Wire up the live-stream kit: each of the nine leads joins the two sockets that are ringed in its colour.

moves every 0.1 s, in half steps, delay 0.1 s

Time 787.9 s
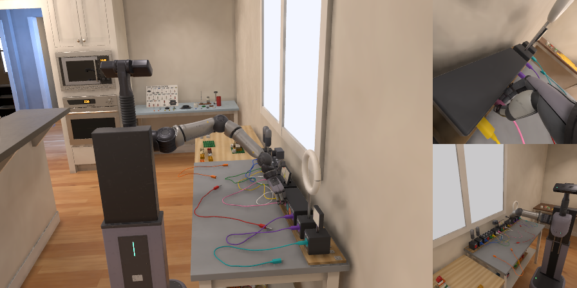C517 R569681609525596512517508402014t511526604i516550604m503553605r489550603e501602668

R483484503i501508501m500502500r501507499
R461468493500502500500i502507501r501503500
R431458471498514501500t501500500i502506501
R410460447497532502500i501500500
R407480427496548505500i500498500
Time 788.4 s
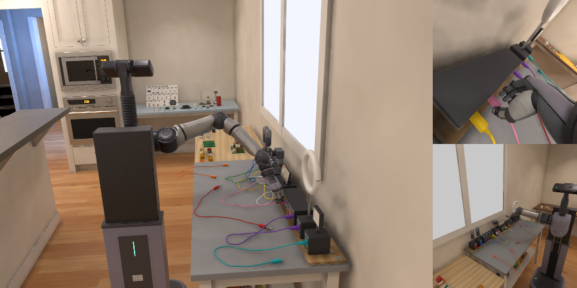C517 R562677607526596511514508401022t512523604i518559605m503556605r490557602e498595670

R416502415494560506500
R425518407493568509500
R432522406493568509500i500499500
R438518416495562508500
R448514429497552507500
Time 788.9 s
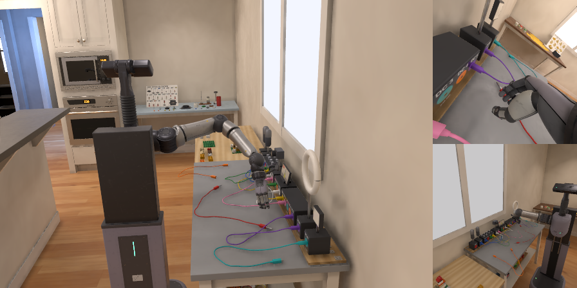C517 R546678588523597496470504405021t512523604i518557605m503556605r490557602e501605668

R459510448498538504500
R471508464498528504500
R482504478499518503500
R490502487
hold
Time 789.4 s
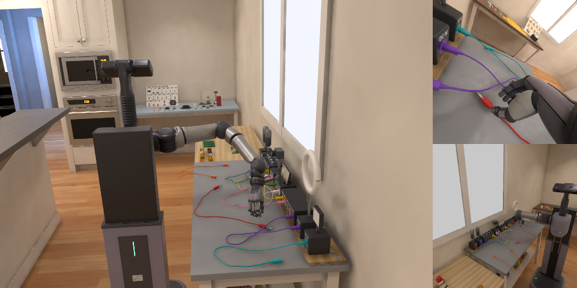C517 R539680579518598490448501415021t512523604i518556605m503556605r490557602e503609662

R495500499500502500500
hold
hold
R498498501
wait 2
R508520493498504501500
R516542488499506503500
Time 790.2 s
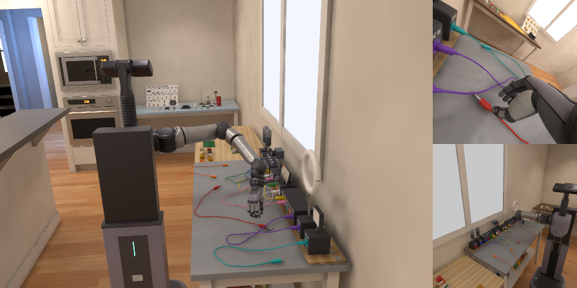C517 R539681578518598490446501416021t512523604i518556605m503556605r490557602e504610661

R517556485499506503500
R514554489499504503500
R506542494
R502530499
R498516501
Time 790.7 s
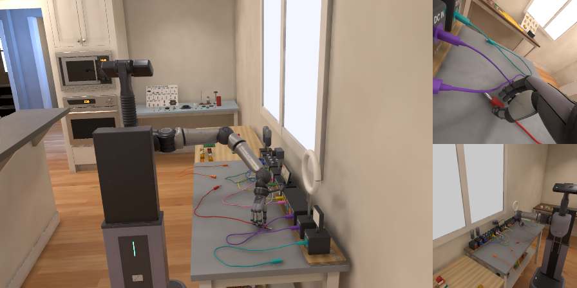C517 R541691576515598489444499417021t512523604i518556605m503556605r490557602e505613654

hold
hold
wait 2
R498500501t500504500i500496500m500496500r500495500
Ri500495500m500495500
Rt500504500i500495500r500494500
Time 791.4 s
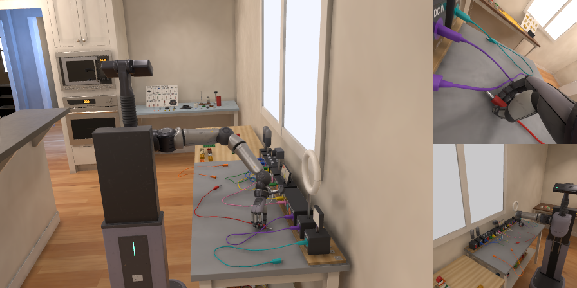C517 R541692575515598489444499417015t512525604i518553605m503553605r490554602e506614653

Rt500504500i500495500m500495500r500494500
R498498504t500504500i500495500m500496500r500494500
R496498505t500501500i500499500m500499500r500495500
R487494510t501511497i499494498m500498499
R479488515t502521491i499489495m500496497
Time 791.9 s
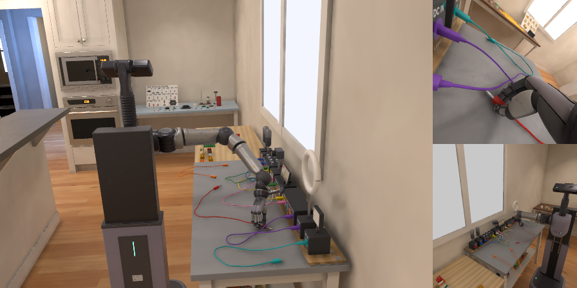C517 R541692576515598489444499417011t513527605i518550606m503550605r490546603e505614654

R468474521t503528487i499484493m501493497
R463460527t503526488m501493497r500495498
R460440531500496500500t503526488i499483493m500492497
R465422535500490500500
R474402542500474500500i497483493m500491497r501495498
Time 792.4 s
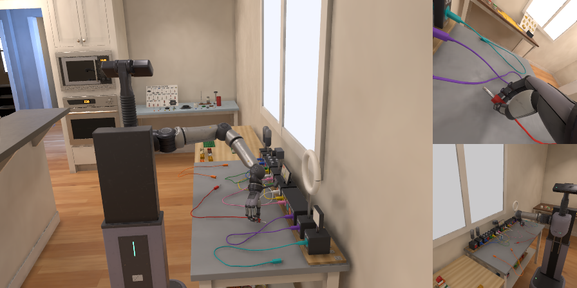C517 R534684581516598489446499416008t514529604i521550605m503550605r489545603e503609665

R483388550502458499500
R489380556502448499500
R492380556500444500500e443404560
R492392549500450500500e445410545
R493412539500458500500
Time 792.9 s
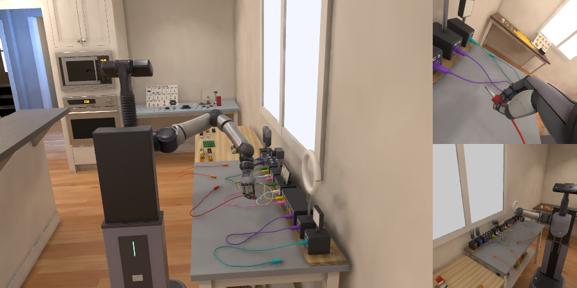C517 R532660592519598496477500403008t515530604i516551606m503549605r490543601e492592679

R496444524500474500500
R498472513
hold
hold
hold
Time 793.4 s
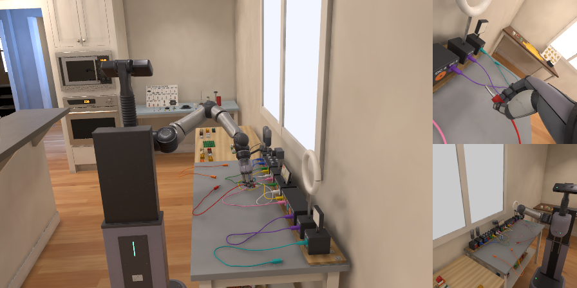C517 R532653595519598498488500401008t515530604i516551606m503549605r490542601e488586681

hold
Rt502527487i501481492
hold
R497500499
hold
hold
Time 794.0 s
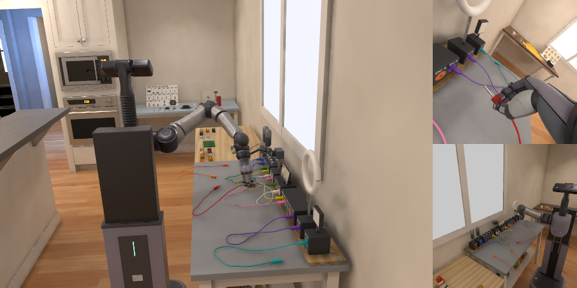C517 R532653595519598498488500401008t515529604i518551606m503549605r490543602e488586681

hold
hold
B503500500
B511500500
B522500500
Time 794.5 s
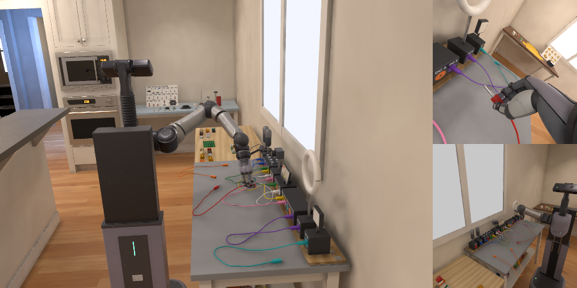C517 R532654596519598498488501401008t515529604i519551606m503549605r490543602e488586683

B532500500
B541500500
B549500499
B556500499
B561501500
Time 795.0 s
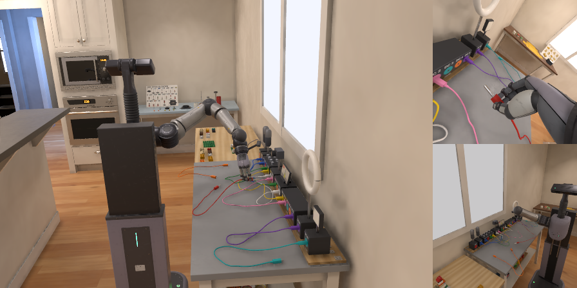C517 R530654619519598498488500401008t515529604i519551606m503549605r490543602e487586705

B566501500
B569500500
B570500500
B568500500
B566500500
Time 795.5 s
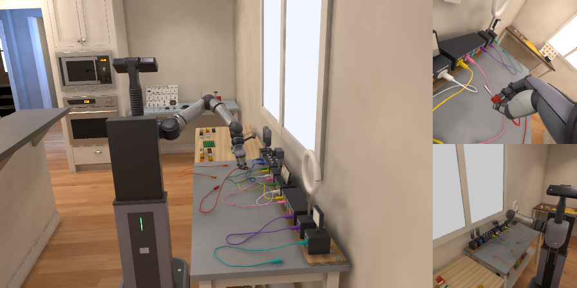C517 R529654656519598498488500401008t515529604i519551606m503549605r490543602e485586741

B563500500
B559500500
B552500500
B544500500
B535500500
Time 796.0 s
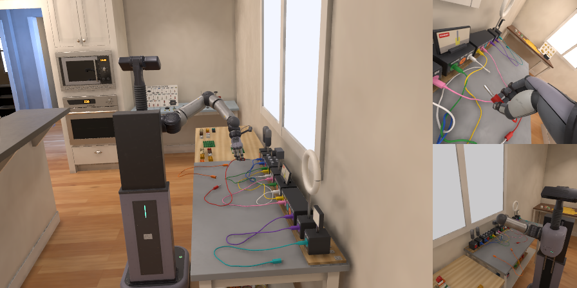C517 R527653686519598497488500401008t515529604i519550606m503549605r490543602e484586771

B526500500
B516500500
hold
hold
hold
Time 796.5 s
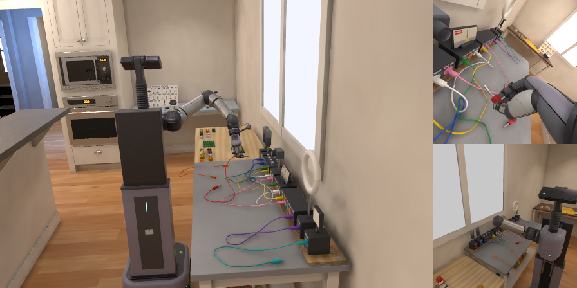C517 R527653694519598498488500401008t515529604i519550606m503549605r490543602e484586779

hold
hold
hold
hold
hold
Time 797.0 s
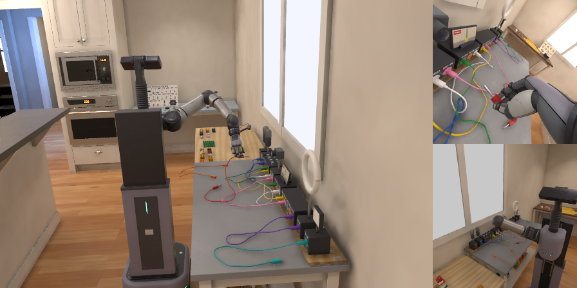C517 R527654693519598498488500401008t515529604i519551606m503549605r490543602e484586779

R507512519502498499500
R516526542506494499500
R529548571511490498500
R538564594513486499500
R544574609516484500500
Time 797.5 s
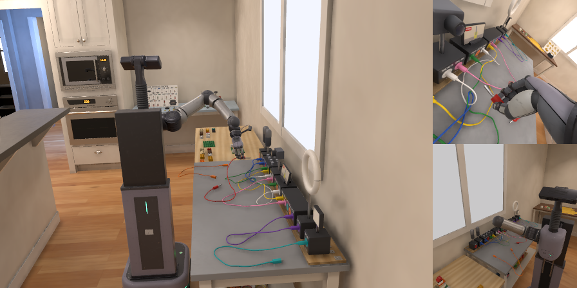C517 R531660703520598503492505400008t515529604i519550606m503549605r490543602e482587781

R546576612516484500500
R541570604516486500500
R535560589513488499500
R527546568512490500500
R520532549507492500500
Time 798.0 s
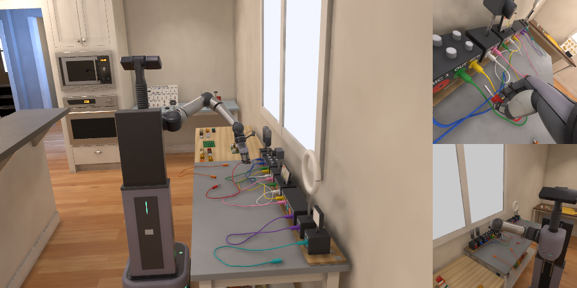C517 R540675724519597515502515401008t515529604i519550606m503549605r490543602e482591784

R511520531
R507512519
R502506511502498499500
hold
hold
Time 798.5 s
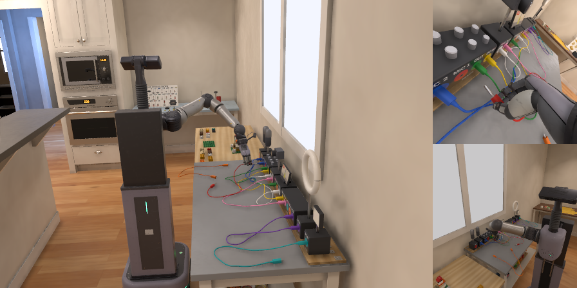C517 R542678728518597517505517402008t515529604i519550606m503549605r490543602e482592785

hold
R498498501
hold
hold
hold
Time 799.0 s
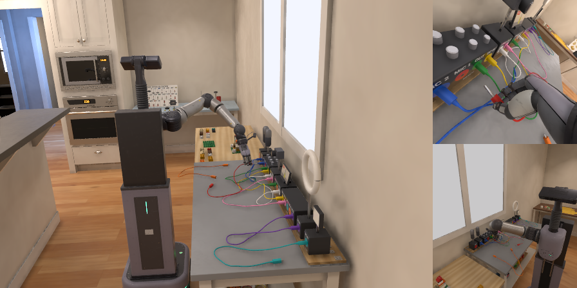C517 R542678728518597518505517402008t515529604i519550606m503549605r490543602e482592784

hold
hold
hold
hold
hold
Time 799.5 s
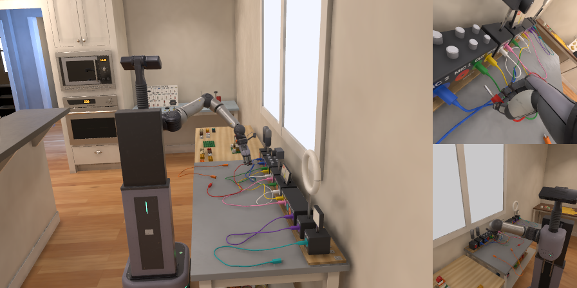C517 R542678728518597518505517402008t515529604i519550606m503549605r490543602e482592784

hold
hold
hold
hold
hold
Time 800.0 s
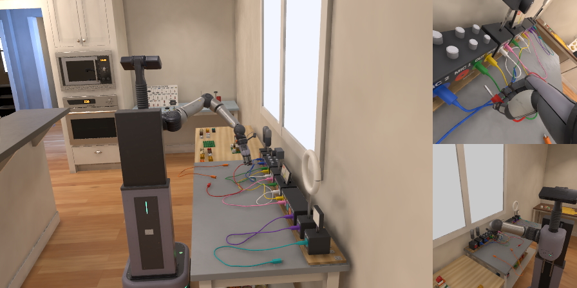C517 R542678728518597518505517402008t515529604i519550606m503549605r490543602e482592784

hold
R502500499500498500500
R521510499500488500500
R539520500501476502500
R552524501501472502500
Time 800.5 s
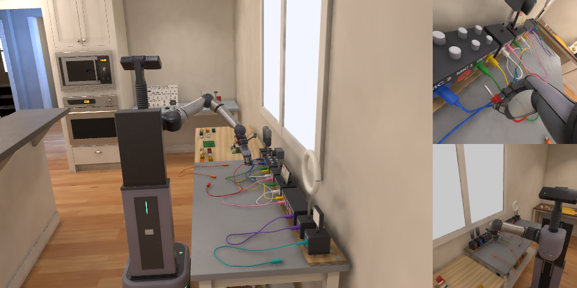C517 R545679728517597519510517402008t515529604i519550606m503549605r490543602e484593782

R552518501500476500500
R542510500
R529502501
hold
R505498501
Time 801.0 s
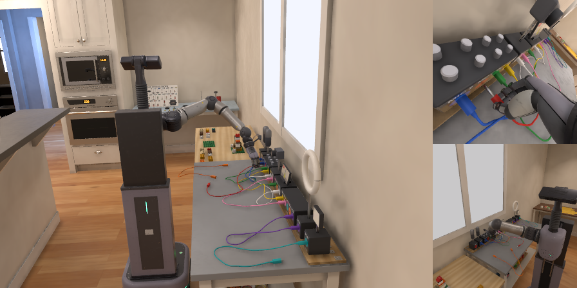C517 R553682728514597520520517404008t515529604i519550606m503549605r490543602e488595778

hold
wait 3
R500498500
R502498499
R507498500
R509498499
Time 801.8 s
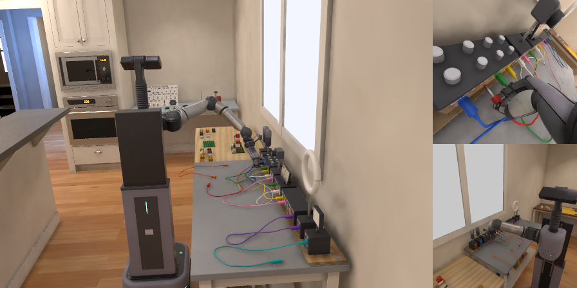C517 R554682729515597520520517404008t515529604i519550606m503549605r490543602e488596778

R512498500
R512498500
hold
R504498500
R500498500502500499500
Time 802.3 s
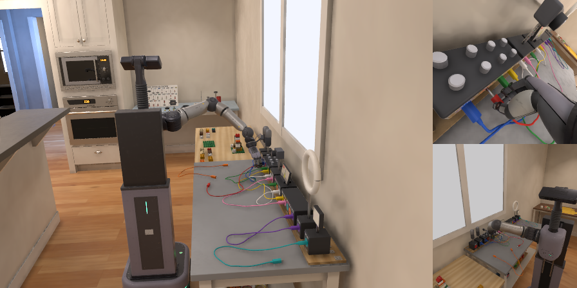C517 R556682729515597520520517404008t515529604i519550606m503549605r490543601e489597777

hold
hold
hold
R501496502
R505496501498500501500
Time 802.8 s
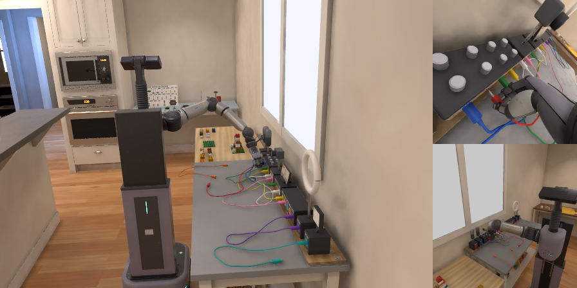C517 R557682729515597521520518404008t515529604i519550606m503549605r490543601e489597777

R510496501
R513498502
R515498502
R516498504
R516498504
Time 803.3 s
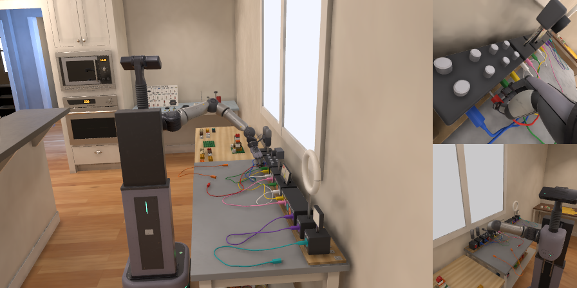C517 R559682729514597520520517404008t515529604i518550606m503549605r490543601e490599776

R516496504
R517496506
R522496505
R523498507
R523496507
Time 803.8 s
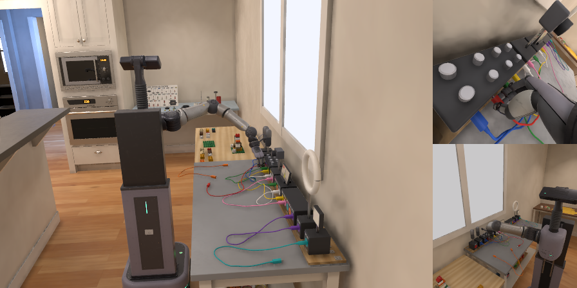C517 R561682729514597520520517404008t514529604i518550606m503549605r490543601e491601775

R521496508
R521496508
R524496509501498497500
R527496510
R530496510
